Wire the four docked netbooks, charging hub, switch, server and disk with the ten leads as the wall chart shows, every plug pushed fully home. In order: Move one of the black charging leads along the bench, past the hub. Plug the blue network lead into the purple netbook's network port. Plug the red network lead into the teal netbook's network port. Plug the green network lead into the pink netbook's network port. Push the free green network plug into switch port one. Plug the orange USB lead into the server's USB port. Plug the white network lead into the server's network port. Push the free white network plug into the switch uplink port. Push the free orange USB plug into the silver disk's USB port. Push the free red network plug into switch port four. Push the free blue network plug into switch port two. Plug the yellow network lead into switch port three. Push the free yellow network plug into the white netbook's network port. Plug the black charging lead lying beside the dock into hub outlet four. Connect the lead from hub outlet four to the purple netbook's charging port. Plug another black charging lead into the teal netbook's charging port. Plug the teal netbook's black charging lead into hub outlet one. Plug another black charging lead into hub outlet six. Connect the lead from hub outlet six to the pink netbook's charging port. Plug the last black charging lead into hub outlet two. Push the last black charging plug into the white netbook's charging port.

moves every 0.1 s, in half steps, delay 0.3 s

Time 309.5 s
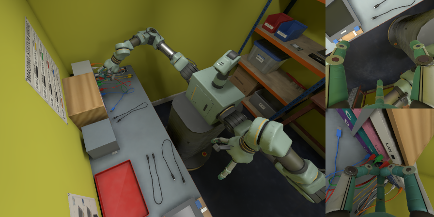C556 R422685431441578481431463562001t500492633i507504630m494507634e497647499 L580650292500600500452500587142t500582647i571459647m429459647e634627267

hold
R523480512
R540466527
R546466557498500498500
R534486587
R505518603496500496500
R478546605496500494500
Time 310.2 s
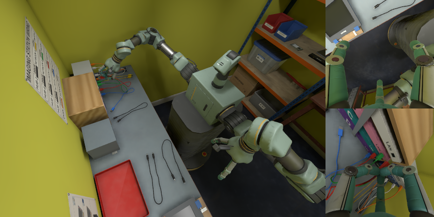C556 R424683432441578481431463562001t500492633i507504630m494507634e499647501 L580650292500600500452500587142t500582647i571459647m429459647e634627267

R461564601
R451572599498500494500
R449572595498500496500
R448572588496500496500
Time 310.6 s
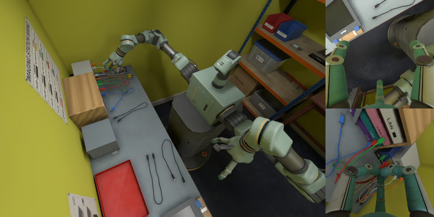C556 R427684447443579479430465562001t500492633i507504630m494507634e506655510 L580650292500600500452500587142t500582647i571459647m429459647e634628267

R445568574
R442564558498500498500
R443554536
R449546518
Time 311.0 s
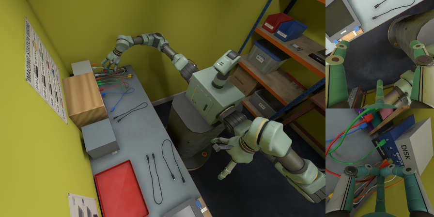C556 R418696462445581478428469562001t500492633i507504630m494507634e508662513 L580650292500600500452500587142t500582647i571459647m429459647e634627267

R458534505500502500500i496498497m509492492
R468524500i497499498m508492493
R482512499
R492504497
